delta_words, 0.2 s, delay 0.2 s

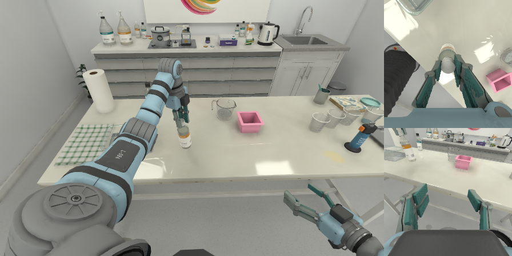R 344 530 302, -32 28 90, 93 -7 35, 85. L -43 457 577, 11 99 10, 49 -14 86, 27. Camera 647, 0 65 76, 100 0 0

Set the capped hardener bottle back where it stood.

R near 1 tipaway 0 L left 65 near 57 tipnear 2 ccw 8 tipright 1 close 25
